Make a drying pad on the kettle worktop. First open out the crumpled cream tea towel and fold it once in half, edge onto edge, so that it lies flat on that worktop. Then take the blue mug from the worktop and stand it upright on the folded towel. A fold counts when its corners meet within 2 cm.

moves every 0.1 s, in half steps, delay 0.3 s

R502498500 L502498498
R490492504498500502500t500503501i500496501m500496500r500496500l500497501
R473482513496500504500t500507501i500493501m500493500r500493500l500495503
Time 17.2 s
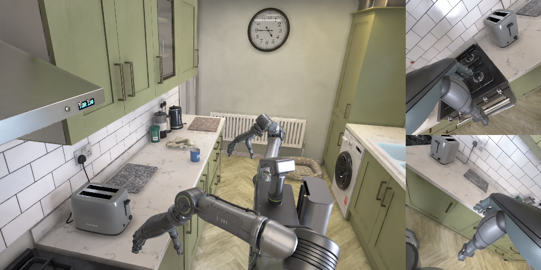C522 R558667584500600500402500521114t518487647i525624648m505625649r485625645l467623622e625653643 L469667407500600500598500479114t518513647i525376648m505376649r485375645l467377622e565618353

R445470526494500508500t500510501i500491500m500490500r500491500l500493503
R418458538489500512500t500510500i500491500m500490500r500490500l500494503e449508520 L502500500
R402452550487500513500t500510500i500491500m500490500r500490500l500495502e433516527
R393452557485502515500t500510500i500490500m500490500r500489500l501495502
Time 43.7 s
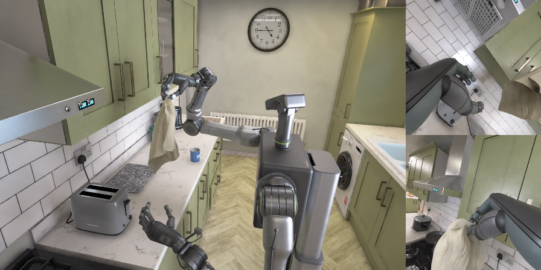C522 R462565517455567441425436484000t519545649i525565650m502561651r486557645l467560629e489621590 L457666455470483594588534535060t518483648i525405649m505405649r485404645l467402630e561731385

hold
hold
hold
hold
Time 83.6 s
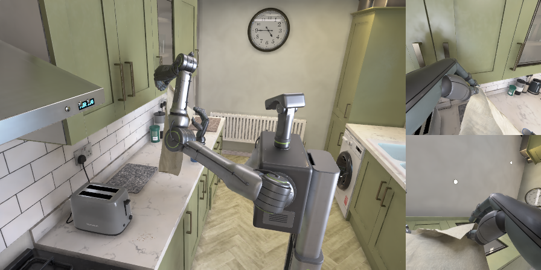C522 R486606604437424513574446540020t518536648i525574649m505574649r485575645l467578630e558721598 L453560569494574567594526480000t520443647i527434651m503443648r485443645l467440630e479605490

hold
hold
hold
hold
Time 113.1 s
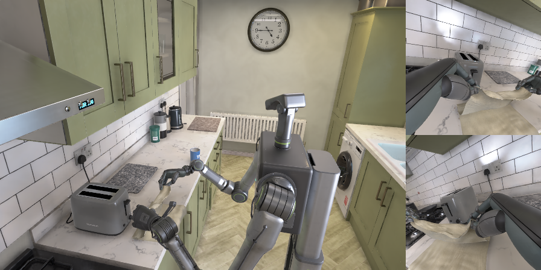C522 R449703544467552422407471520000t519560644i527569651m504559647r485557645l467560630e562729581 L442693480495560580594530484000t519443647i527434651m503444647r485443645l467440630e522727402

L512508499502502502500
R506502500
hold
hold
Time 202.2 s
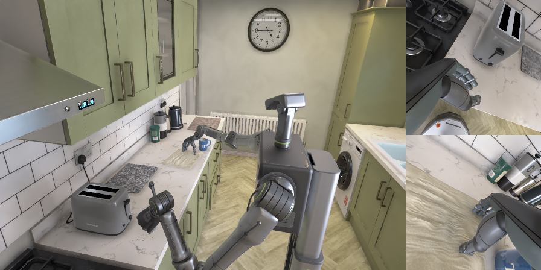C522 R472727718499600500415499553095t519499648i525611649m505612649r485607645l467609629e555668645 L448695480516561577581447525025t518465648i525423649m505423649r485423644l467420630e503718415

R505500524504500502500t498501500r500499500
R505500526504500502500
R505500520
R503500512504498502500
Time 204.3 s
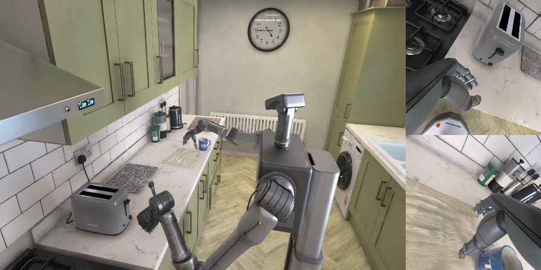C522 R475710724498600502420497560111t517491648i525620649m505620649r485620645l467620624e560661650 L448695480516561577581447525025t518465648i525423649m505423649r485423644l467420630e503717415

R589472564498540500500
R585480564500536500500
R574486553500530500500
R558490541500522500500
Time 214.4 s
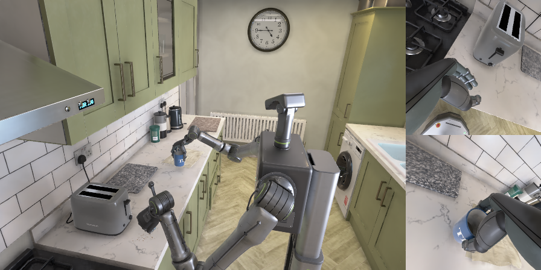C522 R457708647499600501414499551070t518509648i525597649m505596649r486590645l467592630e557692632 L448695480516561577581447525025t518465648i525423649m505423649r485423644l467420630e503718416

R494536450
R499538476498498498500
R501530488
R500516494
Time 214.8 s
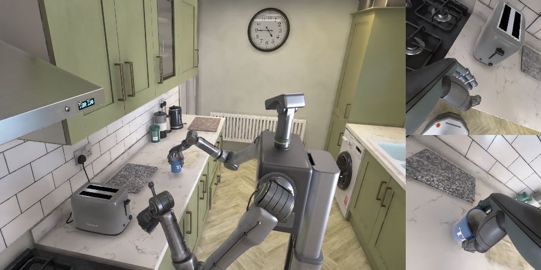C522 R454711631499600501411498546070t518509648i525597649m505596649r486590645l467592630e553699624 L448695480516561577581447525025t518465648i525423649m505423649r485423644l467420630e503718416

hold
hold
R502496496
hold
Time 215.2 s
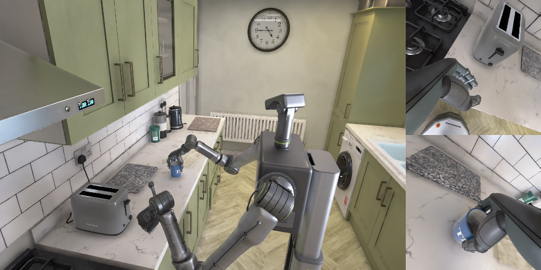C522 R454717628500600500411500545070t518509648i525597649m505596649r486590645l467592630e553703620 L448695480516561577581447525025t518465648i525423649m505423649r485423644l467420630e503718416

hold
R502496498
R502500498
R502504498
R502506498
R502508498
R502496498
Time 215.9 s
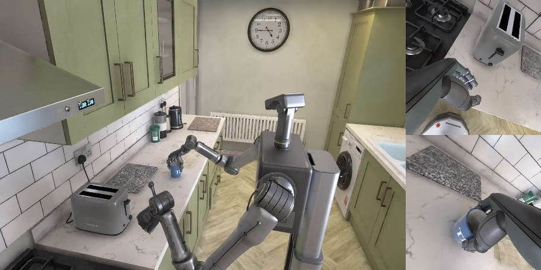C522 R454717628500600500411500545070t518509648i525597649m505596649r486590645l467592630e553704620 L448695480516561577581447525025t518465648i525423649m505423649r485423644l467420630e503718416

hold
hold
hold
hold
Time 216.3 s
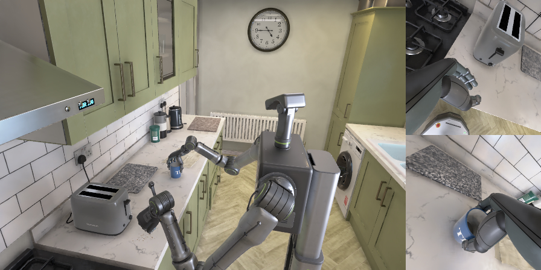C522 R454718628499600500411499545070t517509648i525597649m505596649r486590645l467592630e553704620 L448695480516561577581447525025t518465648i525423649m505423649r485423644l467420630e503718416

hold
Rt502527497i500483498
Rt501513500i500492500m500495499
Rt499500500i499500500m500500501
Rt500499500i499501500m500501500r500501500l500501500
R502498498i500501500
Rt500501500i500501500m500501500r500502500l500502500
Rt500499500i500502500m500502500r500503500l500503500
Rt500496500i500505500m500506500r500506500l500506500
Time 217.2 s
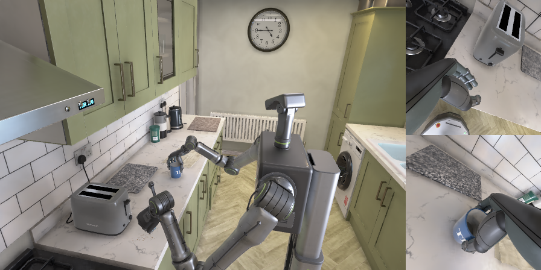C522 R454718628500600500411499545074t518506648i525599649m505598650r485591645l467593630e553704620 L448695480516561577581447525025t518465648i525423649m505423649r485423644l467420630e503718416

Rt500492500i500509500m500510500r500512500l500512500
Rt500491500i500511500m500512500r500518500l500516498
Rt500491500i500511500m500512500r500517500l500515495
Rt500495500i500508499m500508499r500512500
Rt500499500l500506497
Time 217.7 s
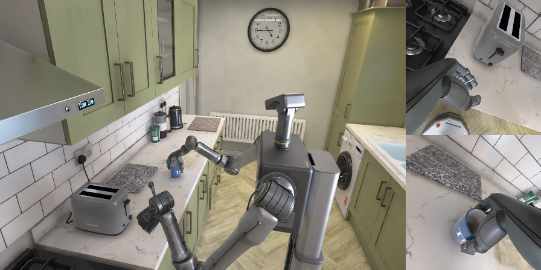C522 R454718628500600500411500545092t518499648i525608650m505608650r485605645l466608629e553704620 L448695480516561577581447525025t518465648i525423649m505423649r485423644l467420630e503718416

Ri500501500
hold
Rt500501500
hold
R502484498
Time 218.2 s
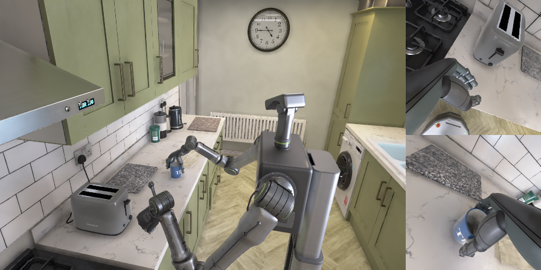C522 R454718628500600500411500545104t517495648i525616649m505616649r485617645l468613627e553704620 L448695480516561577581447525025t518465648i525423649m505423649r485423644l467420630e503718416

R502464498
R502434498
R502406498m500499500l499503499
R508402508500492500500r500498500
R517418525500482500500t500508501i500496500m500497500
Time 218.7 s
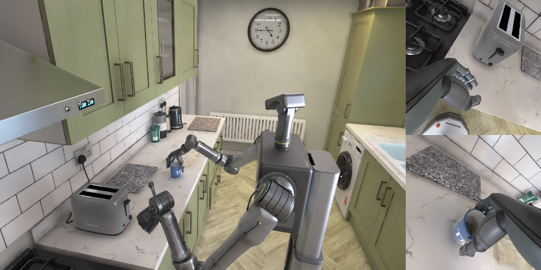C522 R454715628500600500411500545103t518495648i525616649m505616649r485617645l468613627e553703620 L448695480516561577581447525025t518465648i525423649m505423649r485423644l467420630e503718416

R526446543500470500500t500501500i500499500m500498500r500499500
R536470556500462502500t500505500i500498500m500498500r500499500
R539486564500456502500t500498499i500500499m500500501
R541494568500454502500i501500500
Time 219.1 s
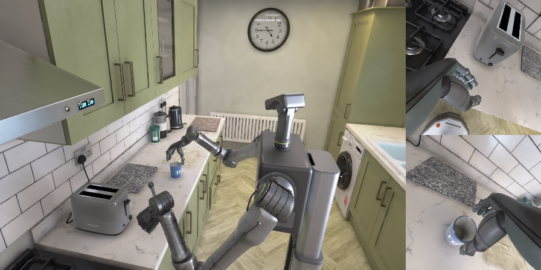C522 R455701630499600501408499540097t518499649i525613649m505614649r485615645l467615626e551694627 L448695480516561577581447525025t518465648i525423649m505423649r485423644l467420630e503718416

R541496568500454502500i500501500m500501500
R541498568500454502500t500499500
R541500566500454502500
R539504566500452502500t500502500
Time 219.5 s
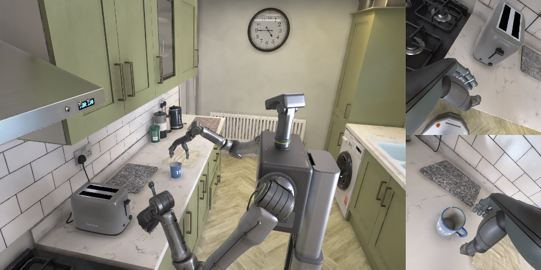C522 R462699642499600501401499513098t518498648i525614649m505614650r485615645l467615626e565682642 L448695480516561577581447525025t518465648i525423649m505423649r485423644l467420630e503718416

R539510564500452502500r500498500l500498501
R537516560500454502500t500508501i500496501m500498500
R536522556500454502500t500501500i500498500
R534526552500454502500t500499500m500498500
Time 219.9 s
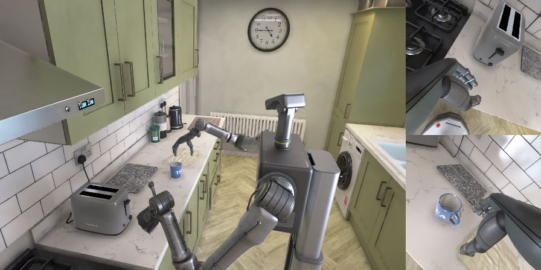C522 R467699652499600500401499489098t518499648i525614649m505614649r485614645l467615626e572675647 L448695480516561577581447525025t518465648i525423649m505423649r485423644l467420630e503718415

R534532550500454502500
R534536548500454502500m500499500
R534542546500454502500
R532542543500452502500
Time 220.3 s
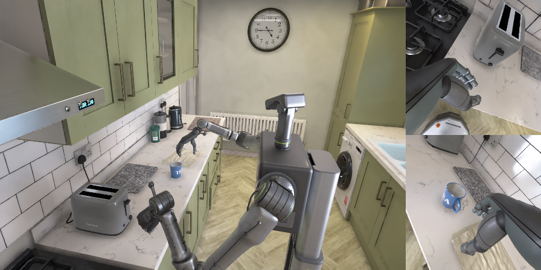C522 R473704661498600499407497463093t518501648i525612649m505612649r485613645l467614627e575671650 L448695480516561577581447525025t518465648i525423649m505423649r485423644l467420630e503718415

R532542543500452502500
R532542543500452500500
R530542541500454500500
R528540537500458500500
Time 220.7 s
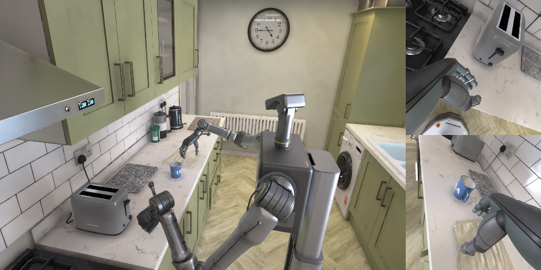C522 R478711669497600498420496440094t518500648i525612649m505612649r485613645l467614627e571670649 L448695480516561577581447525025t518465648i525423649m505423649r485423644l467420630e503718415

R525532531500464500500
R521524523500472500500
R515514513500480500500
R510506504
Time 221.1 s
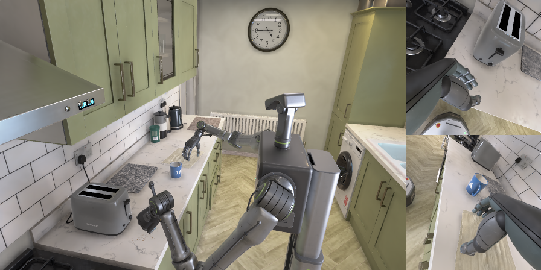C522 R483718677497600496438495422094t518500648i525612649m505612649r485613645l467614627e561668647 L448695480516561577581447525025t518465648i525423649m505423649r485423644l467420630e503718415

hold
hold
hold
R502498496502500500500
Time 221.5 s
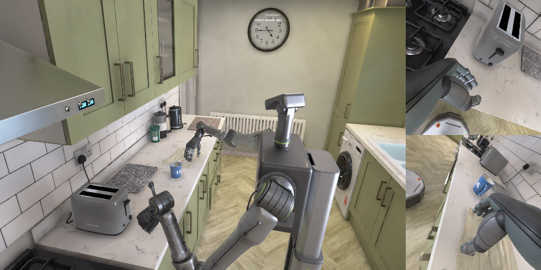C522 R485721679497600495447494415094t518500648i525612649m505612649r485613645l467614627e553665646 L448695480516561577581447525025t518465648i525423649m505423649r485423644l467420630e503718415

R502500498
R502504500
R502510502
R500516502
R500518502502500498500
R502516502
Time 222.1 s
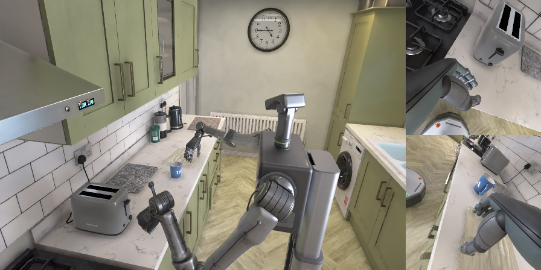C522 R485722680497600496447495415094t518500648i525612649m505612649r485613645l467614627e552665646 L448695480516561577581447525025t518465648i525423649m505423649r485423644l467420630e503718415

R502512500
R504508500
hold
hold
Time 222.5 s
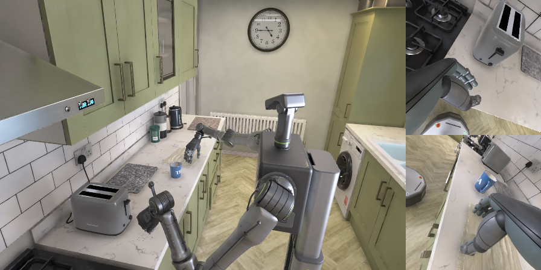C522 R484725681498600496447495415094t518500648i525612649m505612649r485613645l467614627e549664644 L448695480516561577581447525025t518465648i525423649m505423649r485423644l467420630e503718415

hold
hold
hold
R502496494
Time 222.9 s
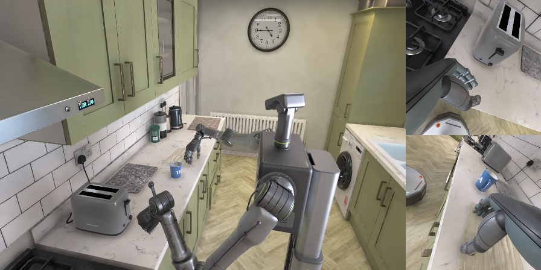C522 R485727681498600496447496415094t518500648i525612649m505612649r485613645l467614627e547663644 L448695480516561577581447525025t518465648i525423649m505423649r485423644l467420630e503718415

R502496492
hold
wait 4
R504498494
R504500494
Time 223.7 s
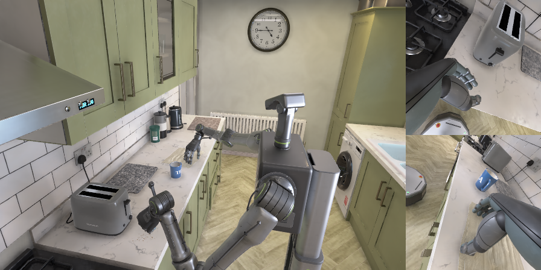C522 R484727681498600496447496415094t518500648i525612649m505612649r485613645l467614627e547664644 L448695480516561577581447525025t518465648i525423649m505423649r485423644l467420630e503718415

hold
R502500494
hold
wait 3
R504500494
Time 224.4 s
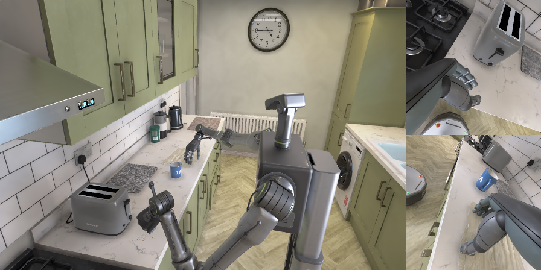C522 R484727681498600497447496415094t518500648i525612649m505612649r485613645l467614627e547664644 L448695480516561577581447525025t518465648i525423649m505423649r485423644l467420630e503718415

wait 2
Rt501500500
R504500494500500500500
R504502494502500500500t501498500i500501500m500502500r500501500l500501499
R502500492t501497500i500502500r500502500l500502499
R502500492i500501500r500501500l500502499
R500500490t500495500i500503500m500504500r500503500l500505498
R500500490t500497500i500501500m500503500r500501500l500503499
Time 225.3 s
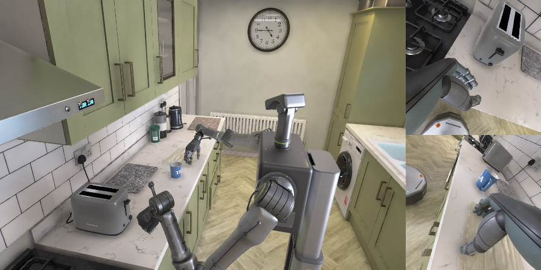C522 R484727681498600498447497415096t518499648i525613649m505613649r485614645l467612628e548665644 L448695480516561577581447525025t518465648i525423649m505423649r485423644l467420630e503718415

R499498488t500494500i500504500m500506500r500504500l499505498
Rt500494500i500504500m500506500r500504500
R500500490i500503500m500506500
Rm500502500
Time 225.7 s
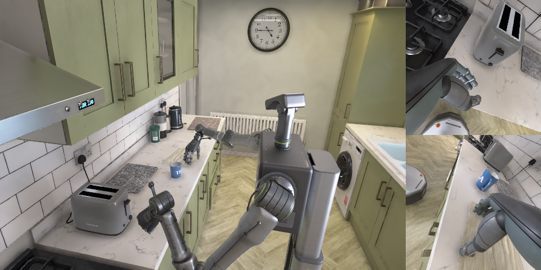C522 R484727680498600498447498415102t518495648i525615649m505615649r485616645l467616626e549665644 L448695480516561577581447525025t518465648i525423649m505423649r485423644l467420630e503718415

Rt500505501i500497501m500498500r500497500l500499500
Rt500516503i500492501m500495500r500494500l500497501
Rt501524504i500488502m500492500
Rt501518503i500492501r500497500l500501500
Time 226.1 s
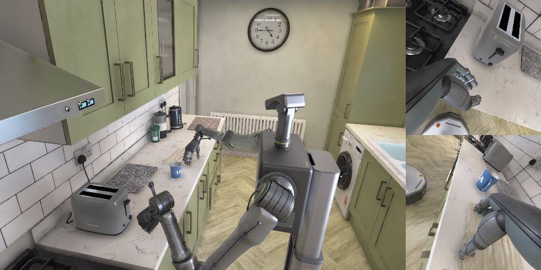C522 R484727679498600498447498415113t518489647i525619649m505620649r485619645l467617625e549666644 L448695480516561577581447525025t518465648i525423649m505423649r485423644l467420630e503718415

Rt501507501i500498500m500498500r500497500l499502499
Rt501499499i500502499l499501500
Rt501495499i500504499m500502500
R502502496496500502500t500494499r500498500
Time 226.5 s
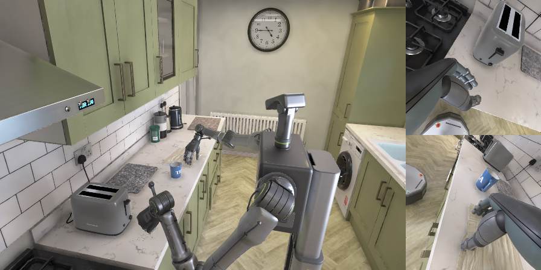C522 R484727680498600499447498415087t517506651i525608651m505613649r485613645l467612628e549666644 L448695480516561577581447525025t518465648i525423649m505423649r485423644l467420630e503718415

R504500496494500504500t500491498i500506499m500503500r500506500l500505498
Rt500488497i500507499m500504500r500509500l500507497
Rt500489498
Rt501492498i500503500m500502500 L502498498
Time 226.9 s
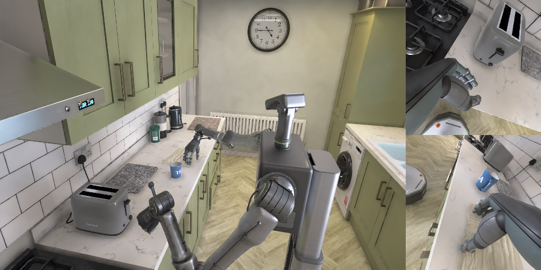C522 R483727679498600498447497415096t517500649i525613650m505615649r485612645l467614627e549666644 L448695480516561577581447525025t518465648i525423649m505423649r485423644l467420630e503718415

hold
R502496496500500500500
Rt501500500
Rt501501501
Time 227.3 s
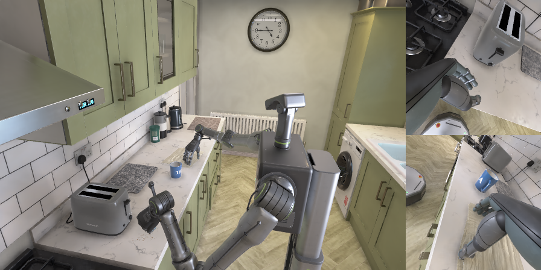C522 R483727679497600496447496415112t517489647i525619649m505618649r485620645l467618625e548665644 L448695480516561577581447525025t518465648i525423649m505423649r485423644l467420630e503718416

Rt501502501
R504496494t500502501
R504496494t500503501
R504490494t500503501
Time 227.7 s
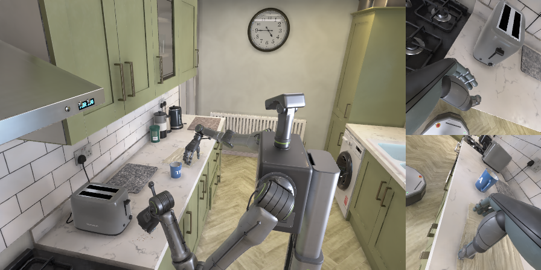C522 R483727680498600497447496415112t518489647i525619649m505618649r485620645l467618625e548665644 L448695480516561577581447525025t518465648i525423649m505423649r485423644l467420630e502718415

R502484494t500503501
R502476496
R504472496t500502500i500499500m500498500r500499500l500498501
R508478498500504500500t500504500i500496500m500496500r500496500
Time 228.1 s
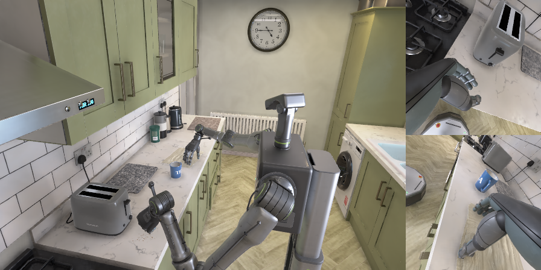C522 R483727679498600496447496415109t518492648i525619649m505618649r485620645l467618625e549665644 L448695480516561577581447525025t518465648i525423649m505423649r485423644l467420630e503718415

R512486499502508500500i500496500m500495500r500495500l500497502
R514494499t500503500i500496500m500495500r500495500l500496502
R516496499t500504500i500496500m500495500r500495500
R516498499500502500500i500496500m500495500r500495500
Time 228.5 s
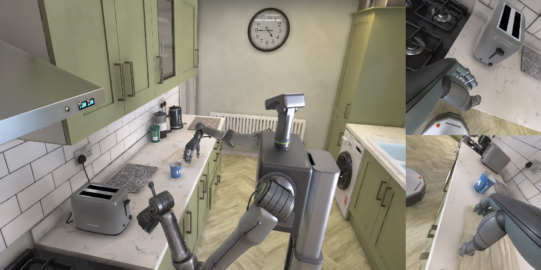C522 R484723679497600497447496416102t518496648i525616649m505615649r485617645l467616626e550665645 L448695480516561577581447525025t518465648i525423649m505423649r485423644l467420630e503718415

R514496501t499503500i500496500m500495500r500495500l501496501
Rt499503500i500496500m500497500
Ri500497500l500498501
Rt500502500
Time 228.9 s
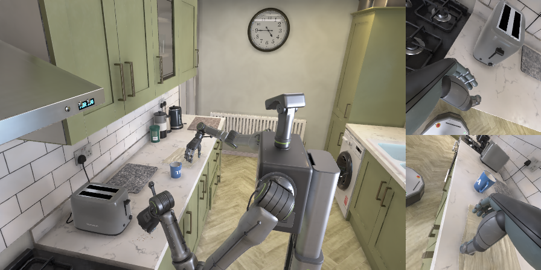C522 R486723680498600497444496417092t518500649i525610649m505609649r486610645l467612628e555667646 L448695480516561577581447525025t518465648i525423649m505423649r485423644l467420630e503718415

R504498496t500502500
Ri500499500m500499500
Rt501512500i500493500m500496499
Rt500500499i500499500m500500499
